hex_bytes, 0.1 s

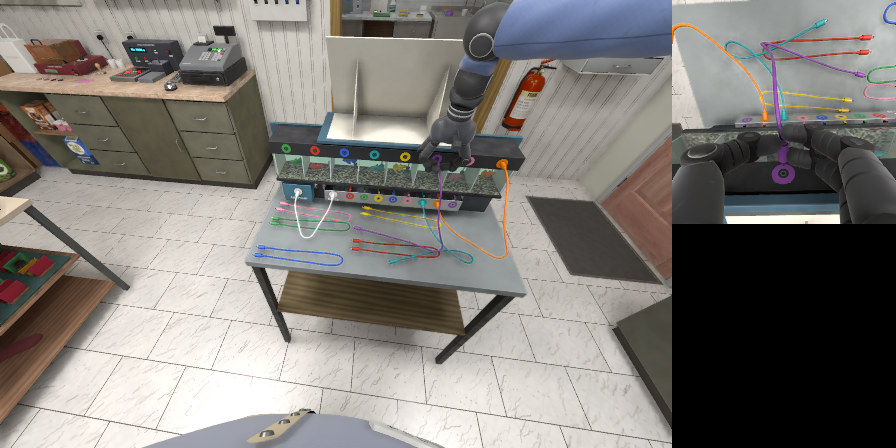R 314 456 657, 3 99 13, -97 0 23, 2, tips 0 -15 159, 15 5 161, -15 14 161. Base. Camera 706, 0 73 68, 100 0 0

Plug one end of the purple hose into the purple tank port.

8048007FA800800800FFF8007DA82780082782780082681A800800800
